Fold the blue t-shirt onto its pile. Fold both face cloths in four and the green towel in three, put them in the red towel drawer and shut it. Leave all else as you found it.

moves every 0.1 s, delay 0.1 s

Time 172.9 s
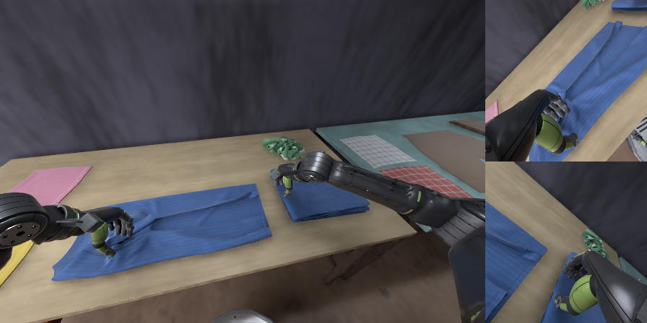C540 R538618351500600500479500598042t515519624i521575625m504575625r488576622l472578609e609574289 L418610298504598479495479402042t515482624i521425625m504425625r487424621l472423609e374591228 E500540

B490459500
B493470500
B496484500
L496501500500500499500
hold
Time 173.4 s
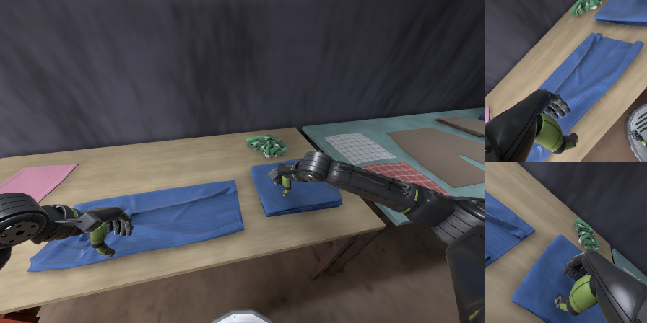C540 R537618351500600500479500598042t515519624i521575625m504575625r488576622l472578609e607574289 L417610298504598479495480402042t515482624i521425625m504425625r487424621l472423609e373592228 E500540

hold
hold
hold
hold
hold
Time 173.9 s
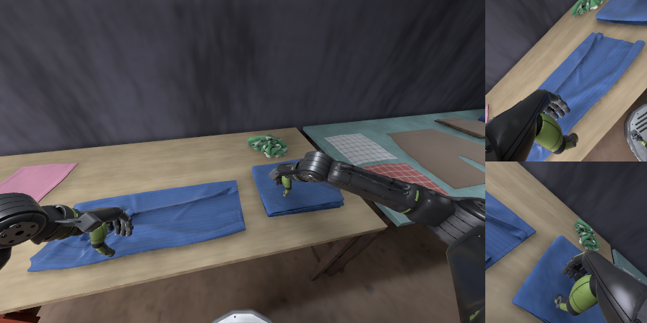C540 R538618351500600500479500598042t515519624i521575625m504575625r488576622l472578609e609574289 L418610298504598479494479402042t515482624i521425625m504425625r487424621l472423609e374592228 E500540

hold
hold
R498499497 L503499505501500500500
R496499495500499500500 L508499511
R493499493500498500500 L511499518502500501500
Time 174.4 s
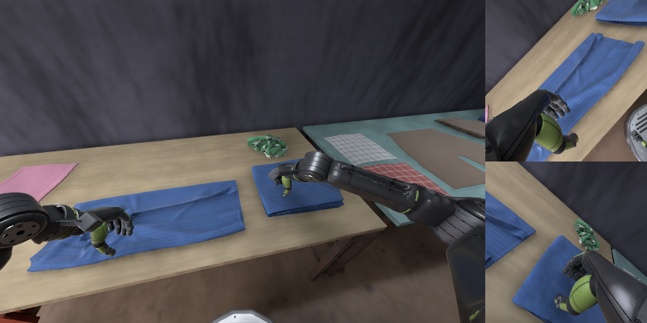C540 R537618351500600500479500598042t515519624i521575625m504575625r488576622l472578609e609574289 L419611300504598480494480402042t515482624i521425625m504425625r487424621l472423609e374589230 E500540

R490499492 L514500524503500501500
R488499490500498500500 L517500528504500500500e497488530
R487499489500497500500 L518500530505500500500e507509534
R486499488500497500500 L520501532505501501500e515523538
R485499487500498500500 L521501534505501501500e521526540
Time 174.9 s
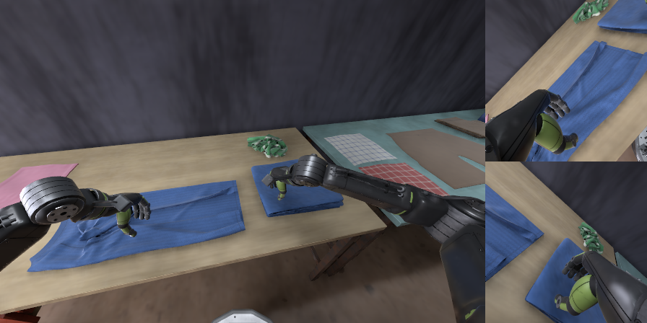C540 R530618345500600500474500597042t515519624i521575625m504575625r488576622l472578609e606575291 L427612316503599486495486401042t515482624i521425625m504425625r487424621l472423609e375588248 E500540

R485499487500498500500 L521500535505500501500
R485499486500497501500 L522500535505500501500
R485499486500497501500 L522501534505500501500
R485499487500497500500 L521501534505500501500
R484500487500497500500 L522502533505500501500
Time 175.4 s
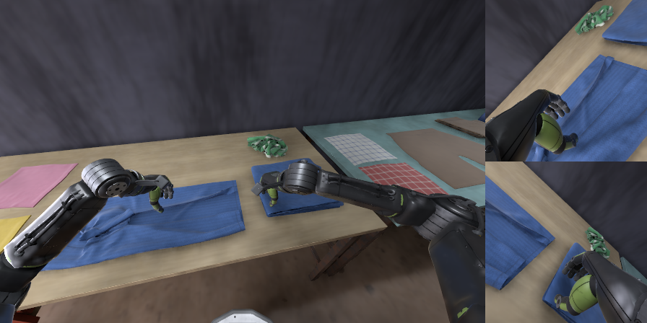C540 R522618339500600500470500595042t515519624i521575625m504575625r488576622l472578609e602577294 L437612334501600493495494400042t515482624i521425625m504425625r487424621l472423609e388598267 E500540

R485501488500497500500 L523503532505500500500
R485501488500497500500 L525504530504500500500
R485502488500497500500 L527505528
R486503489500497500500 L529506526502500501500
R487504491500497500500 L531507524
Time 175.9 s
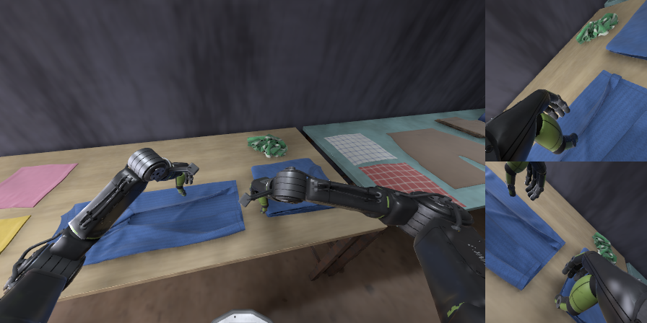C540 R513619333500600500465500594042t515519624i521575625m504575625r488576622l472578609e597579297 L450615352500600499495499400042t515482624i521425625m504425625r487424621l472423609e402602281 E500540

R486505491500497500500 L533508522
R486506491500497500500e490503505 L534509521
R486506491e491503505 L534510521
R487505491500498501500 L534510521
R487506490500497500500 L534510520
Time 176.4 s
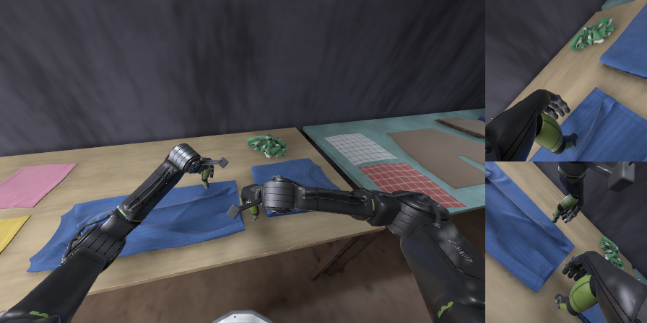C540 R506623328500600500460500592042t515519624i521575625m504575625r488576622l472578609e591582299 L468621365500600500495500400042t515482624i521425625m504425625r487424621l472423609e419602292 E500540

R486505491500497500500 L533509520
R487505492500497500500 L530509518
R489505493 L526508515
R492503495500498500500 L520505512
R494502496 L515503508
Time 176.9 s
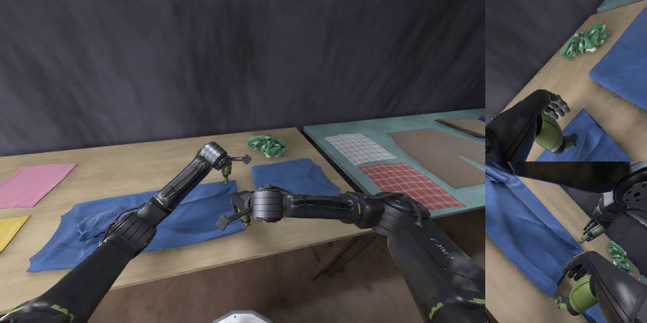C540 R499626324500600500456500590042t515519624i521575625m504575625r488576622l472578609e586584300 L484626376500600500495500400042t515482624i521425625m504425625r487424621l472423609e434600298 E500540

R496501497 L509501504500501500500
L503500501
hold
hold
hold
hold
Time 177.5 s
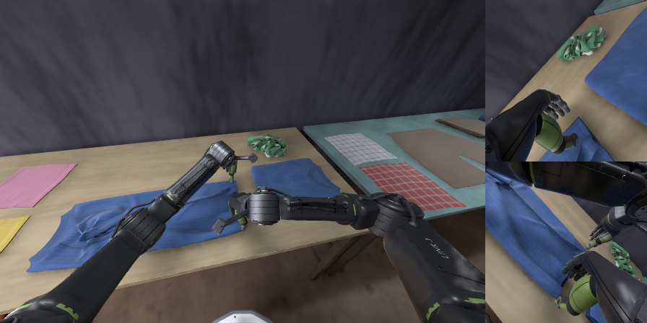C540 R497627324500600500455500589042t515519624i521575625m504575625r488576622l472578609e585585301 L487627378500600500494500400042t515482624i521425625m504425625r487424621l472423609e436599299 E500540

L499499499
R499499499 L498499499
hold
hold
R500502499 L500502499
R500506499 L500505499
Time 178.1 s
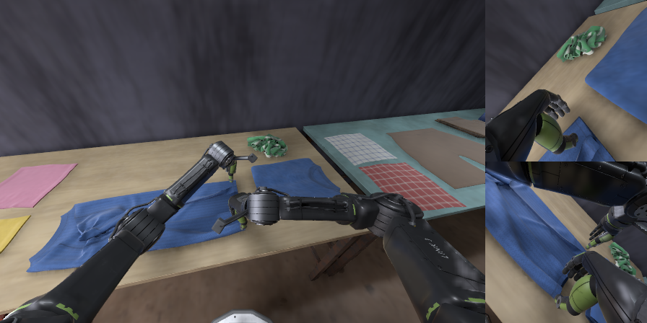C540 R497627324500600500455500589042t515519624i521575625m504575625r488576622l472578609e585585300 L487627378500600500494500400042t515482624i521425625m504425625r487424621l472423609e436600298 E500540

R500510500 L500509498
R499513500 L499511498
R499515499 L498512498
R499515500501500500500 L498512498
R499511500 L499510498
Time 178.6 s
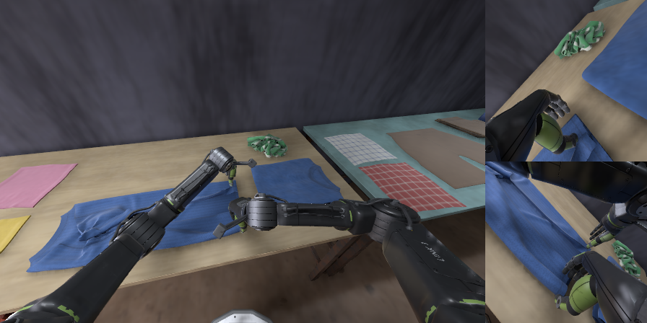C540 R497635324500600500455500589042t515519624i521575625m504575625r488576622l472578609e585589299 L486634377500600500494500400042t515482624i521425625m504425625r487424621l472423609e436602296 E500540

R499508499 L500506499501499499500
L500503499
L500500499500500500500
R500499499
Re501496502
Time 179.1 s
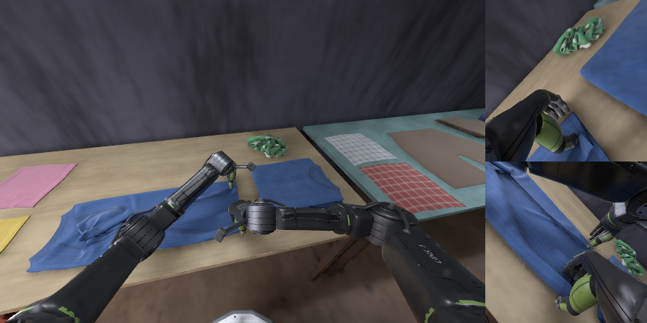C540 R497637324500600500455500589042t515519624i521575625m504575625r488576622l472578609e584591298 L487636377500600500495500400042t515482624i521425625m504425625r487424621l472423609e436603296 E500540

hold
hold
hold
R500500500 L499500499
R500502500 L499502499
R500503499 L500503499
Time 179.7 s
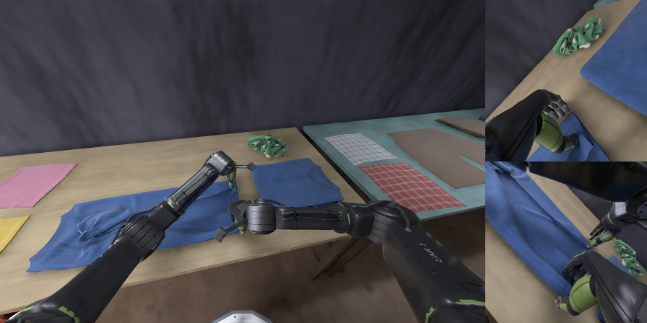C540 R497638324500600500455500589042t515519624i521575625m504575625r488576622l472578609e585590298 L486637377500600500495500400042t515482624i521425625m504425625r487424621l472423609e436603296 E500540

R500503499 L500502499
R500503499 L500502499
R500502499 L500502499
R500502499 L500502499
R500503498 L500502499
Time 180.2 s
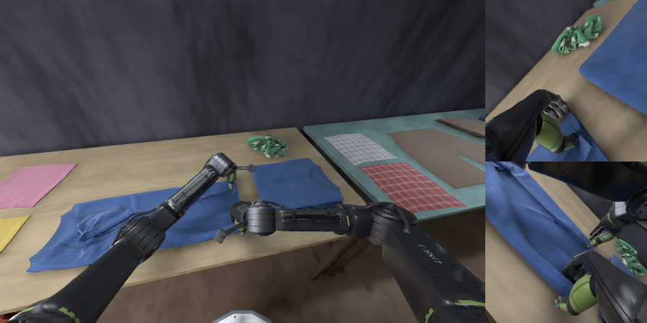C540 R497639324500600501455500589041t515519624i521575625m504575625r488576622l472578609e585591298 L486638377500600500495500400042t515482624i521425625m504425625r487424621l472423609e436604295 E500540

R500504498 L500503499t500499500
hold
Ri499500501
R500503499m500500501
hold
L499502499
Rm501501501
Rt500505500i500494500m501496501r500495500l500494500 Lt500495500i500505500m500505500r500505500l500506500
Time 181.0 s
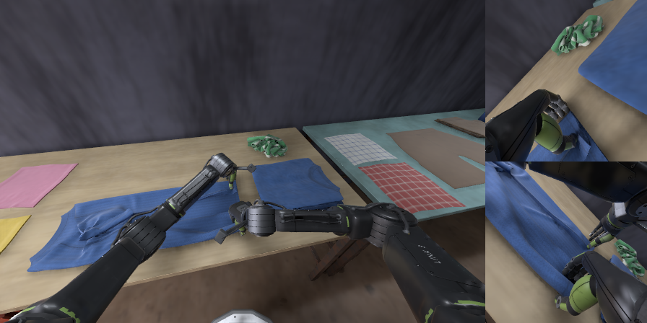C540 R497639325500600501455499589040t515519624i521574626m504574625r488575622l472577609e585591298 L487638378500600500495500400041t515482624i521425625m504425625r487424621l472423609e436604296 E500540

Rm500495500
Ri500493499m500495500r500495500l500494500 L499503499i500505500m500505500r500505500l500506500
Rt500504500i500493499m500495500r500495500l500495500 Lt501495500i500505500m500505500r500505500l500505500
Ri500494500m500495500r500495500l500495500 Li500505500m500505500r500505500l500505500
Rt500504500i500495500m500495500r500495500l500495500 Li500505500m500505500r500505500l500505500
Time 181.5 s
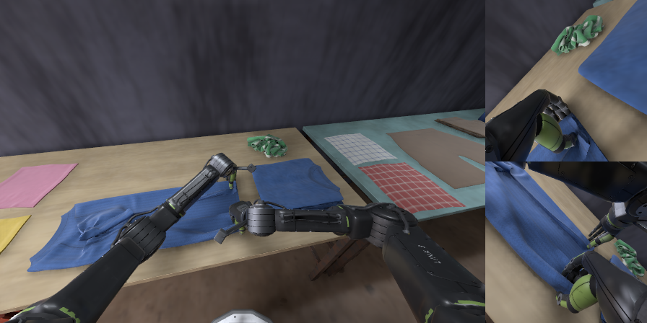C540 R497639325500600502455498589027t515525624i521567626m504568625r488567622l472568609e585591298 L487638378500600500494500400031t514480624i521433625m504433625r487433621l472432609e436604296 E500540

Rt500504500i500494500m500495500r500495500l500495500 L499502499t501494500i500505500m500505500r500505500l500505500
Rt500504500i500493499m500495500r500495500l500495500 Lt500499500i500505500m500505500r500505500l500505500
Rt500504500i500493499m500495500r500495500l500495500 Li500505500m500505500r500505500l500505500
Rt500504500i500493499m500495500r500495500l501495500 Li500505500m500505500r500505500l500505500
Rt500505500i500494500m500495500r500495500l501495500 Li500505500m500506500r500505500l501505500
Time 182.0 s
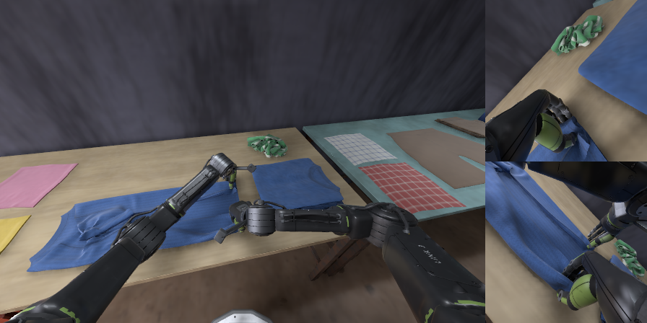C540 R497639325500600501455499589016t515530625i521560626m504561625r488559622l472560609e585591298 L487638377500600500494500400023t514480625i521441626m504442626r487441622l472441609e436604296 E500540

Rt500505500i500494500m500495500r500495500l500495500 L499503499i500506500m500506500r500505500l501505500
Rt499506500i500499500m500495500r500495500l500495500 Li500506500m500506500r500505500l500505500
Rt499506500i500499499m500495500r500495500l500495500 Li500506500m500506500r500505500l500504500
R501504497t499507500m500494500r500495500l500495500 Li500507499m500506499r500505500l500504500
Rt499507499r500495500l500495500 Lt501495500i500504499m500502499r500507500l500505500
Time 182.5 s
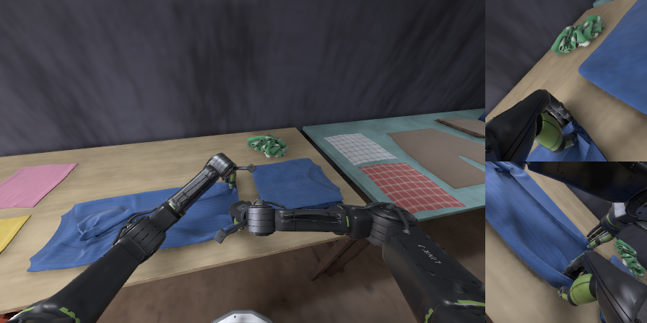C540 R497639325500600501455499589008t516536625i521560626m504556626r488552622l472552609e584591298 L487638378500600500495500400016t514480625i522449626m504450626r487448622l472447609e436604296 E500540

Rt499508499m500499499r500495500 Lt502480497i499509497m500504498r500505500
R501503497t499509499 Lt503468491i498513494m501507496
Rt499506499i500498499m500497499r500502500l500502500 Lt504461485i497517491m501510495
Rt501516493i500491497m501493498l500503500 L499502500t504466486i498516492m501510496
Rt502528486i499484494m501489496
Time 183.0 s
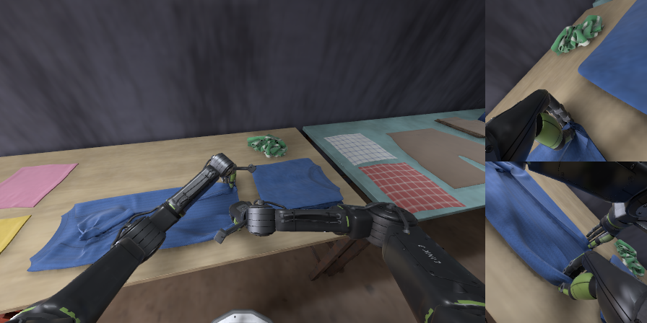C540 R497639325500600501455499589003t516540625i521560625m504557626r488549622l472551609e584591299 L487638378500600500494500400002t515470624i521454624m504453625r487453622l472451609e436604296 E500540

R501504499t504534481i499481492m501488494 Lt504467486i497517491
Ri499482493m501488495 Lt504465486m500509495
R501503498499500500500t503532483
hold
L499503500
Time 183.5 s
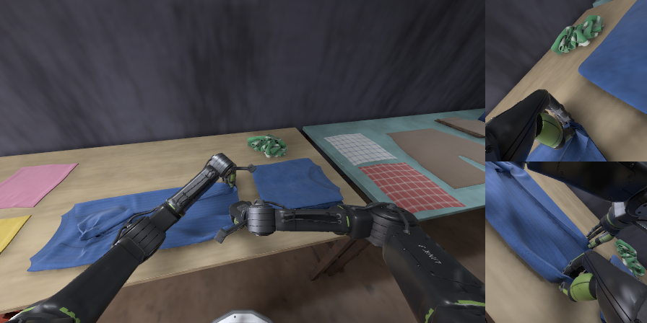C540 R497639325500600501455499589000t517542624i522558625m505556626r488551622l472552609e585591298 L487638378500600500494500400001t516470624i522453624m508453625r487453622l472451609e436604296 E500540

hold
hold
R500504498
L499502500
hold
R500503498
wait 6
R500500498 L499500500
R500497498 L499497500
R500493498 L500492500
R501488498 L500487500
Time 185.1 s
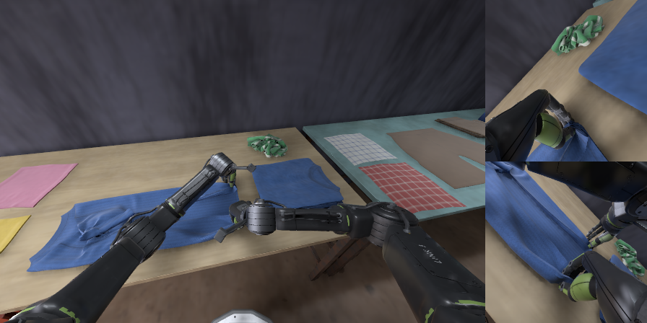C540 R497638324500600500455500589000t517543624i522558625m505557626r488551622l472552609e585590298 L486637377500600500495500400001t516469624i522453624m508453625r487453622l472451609e436604296 E500540

R502484499499500500500 L502482500
R504482500 L504481500t503466485
R506482500m500487494 L506481501
R507482501 L507482502
R508483502 L509483502
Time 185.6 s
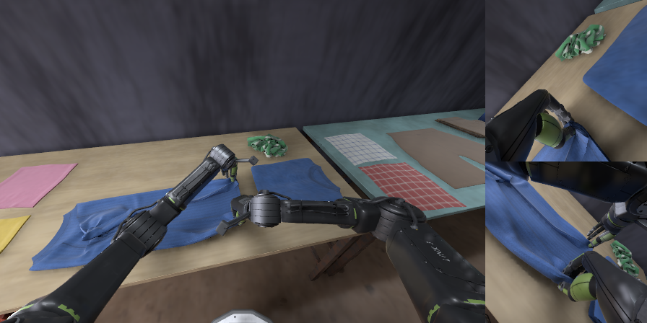C540 R499629325500600499455500589000t517543624i522558625m504557626r488551622l472552609e587586299 L489628378500600500495500400001t516469624i522453625m508453625r487453622l472451609e438600298 E500540

R509484502 L509484503
R509486501 L509486502
R507488501 L507487502
R506490501e505492500 L505490501
R504493500e504492501 L503493501
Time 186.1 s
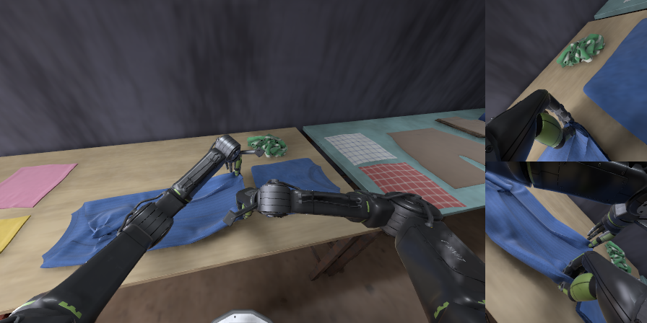C540 R504622326500600500455500589000t517543624i522558625m504557626r488551622l472552609e591581299 L493621380500600500495500400001t516469624i522453625m508453625r487453622l472451609e442596301 E500540

R501496499 L501496500
L500498499
hold
R500499499
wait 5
R500496499 L500495500
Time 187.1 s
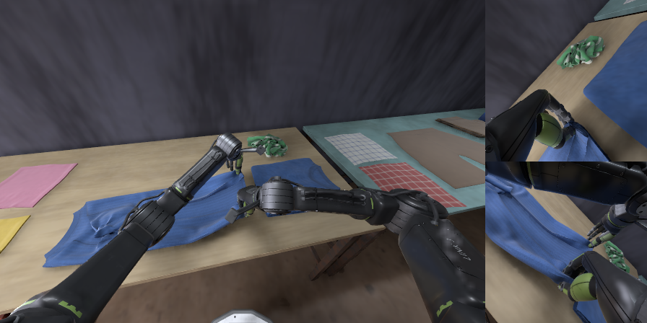C540 R504621326500600499455500589000t517543624i522558625m504557626r488551622l472552609e591580299 L493620380500600500495500400001t516469624i522453625m508453625r487453622l472451609e442595301 E500540

R500493500 L500492500
R500488501 L501488501
R501485501 L501485502
R501482501 L501481502
R501480502500500499500 L501479502
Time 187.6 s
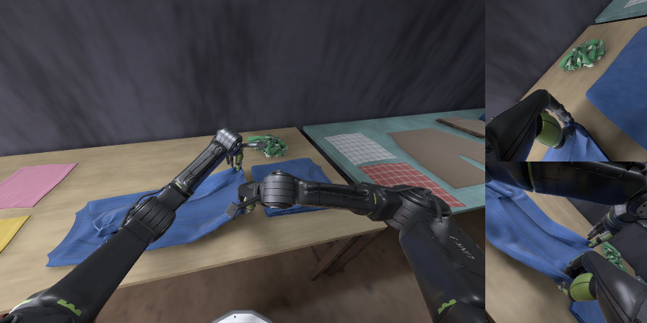C540 R505615327500600499455500589000t517543624i522558625m504557626r488551622l472552609e592577300 L494614381500600500495500400001t516469624i522453625m508453625r487453622l472451609e444592303 E500540

R501478502 L501477503
R501478502 L501477503
R501478502 L501478503
R502478502 L501479503500501501500
R501481501 L501480502
